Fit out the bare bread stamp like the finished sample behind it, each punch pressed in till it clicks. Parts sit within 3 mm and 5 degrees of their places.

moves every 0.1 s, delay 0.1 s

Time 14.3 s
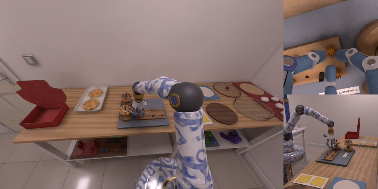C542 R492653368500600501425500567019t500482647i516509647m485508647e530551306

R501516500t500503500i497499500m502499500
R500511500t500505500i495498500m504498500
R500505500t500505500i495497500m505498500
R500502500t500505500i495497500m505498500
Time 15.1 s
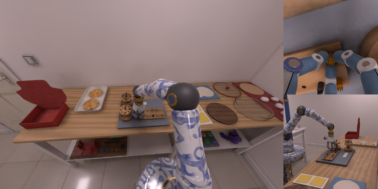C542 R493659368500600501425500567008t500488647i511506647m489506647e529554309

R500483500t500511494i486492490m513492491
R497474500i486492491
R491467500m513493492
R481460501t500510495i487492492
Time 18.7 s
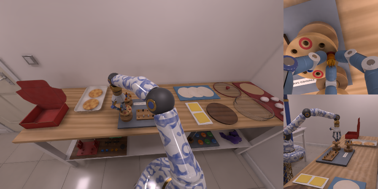C542 R459639371500600501425499566016t500484645i514508646m487508646e513561311

Ri501501500m498501501
hold
R500498500
R500488500
R502479499500501500500
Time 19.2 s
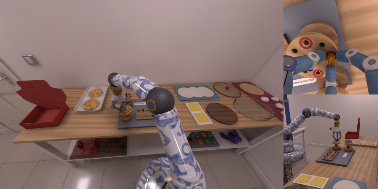C542 R459638371500600501425499566019t500483646i515509646m485509647e512560311

R513481499500504500500e510492496
R525488499500508500500
R536496498500510500500
R542502498500511500500
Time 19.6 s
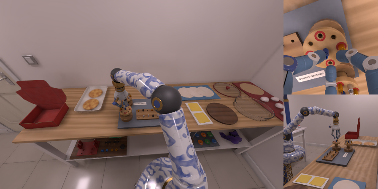C542 R466631371500600501430499572019t500483646i515509646m485509647e516557309

R545507498499511500500
R545511498499511500500
R543515497500510500500
R542518497500510499500
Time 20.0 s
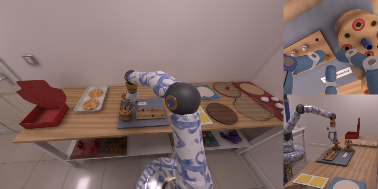C542 R488636369500600501444499583019t500483646i515509646m485509647e528549302

R538523498500510499500
R532528499500511500500
R521527500500511500500
R510522500500510500500
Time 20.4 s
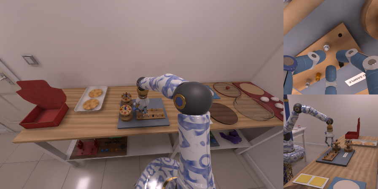C542 R500646369500600501457499590019t500483646i515509646m485509647e531548301

R503513500500506500500
hold
hold
R500500500
R500501500
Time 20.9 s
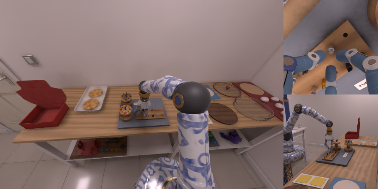C542 R502651369500600501463499593019t500483646i515509646m485509647e532549303

R500508500
R500515500
R500517500
R500516500t500502500i498499500m503498500
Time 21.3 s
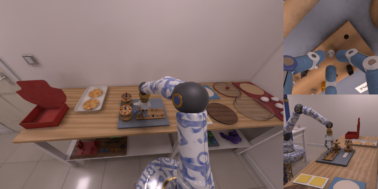C542 R502655369500600501463499593019t500483646i515509646m485509647e531550305

R500511500t500504500i496498500m505497500
R500505500t500504500
Rt500504500i496497500m505497499
Rt500504500i496497500m505497499
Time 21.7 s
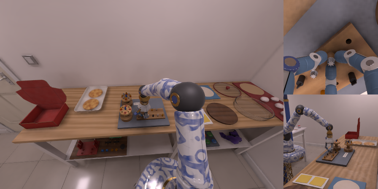C542 R502659369500600501463499593012t500486646i512508646m488507647e531551307

R500500500t500501499i499499499m502499499
R500499500t500504497i494497496m506496496
R500493500t500508495i489494493m511493493
R499485500t500510495i487492492m513492492
